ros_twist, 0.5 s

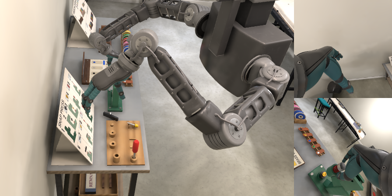R 307 -507 211, -3 15 -99, -100 2 3, 25, tips 15 19 124, 15 75 125, 6 44 72, -10 40 64. L 633 160 642, 0 0 -100, -100 0 0, 96, tips 15 12 123, 21 -106 124, 4 -106 125, -13 -107 122. Base. Camera 911 862 1319, -39 -65 -65, -90 42 12

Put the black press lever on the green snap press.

right_twist: {linear: {x: -0.010, y: 0.001, z: 0.062}, angular: {x: 0.00, y: 0.00, z: 0.02}}
right_gripper: {position: 0.022}
right_thumb: {thumb_x: 0.000, thumb_y: 0.008, thumb_z: 0.000}
right_index: {index_x: 0.000, index_y: -0.007, index_z: 0.000}
right_middle: {middle_x: -0.001, middle_y: 0.001, middle_z: 0.001}
right_ring: {ring_x: 0.000, ring_y: 0.000, ring_z: 0.000}
left_twist: {linear: {x: 0.000, y: 0.000, z: 0.000}, angular: {x: 0.00, y: 0.00, z: 0.00}}
left_gripper: {position: 0.096}
left_thumb: {thumb_x: 0.000, thumb_y: 0.000, thumb_z: 0.000}
left_index: {index_x: 0.000, index_y: 0.000, index_z: 0.000}
left_middle: {middle_x: 0.000, middle_y: 0.000, middle_z: 0.000}
left_ring: {ring_x: 0.000, ring_y: 0.000, ring_z: 0.000}
cmd_vel: {linear: {x: 0.000, y: 0.000}, angular: {z: 0.000}}
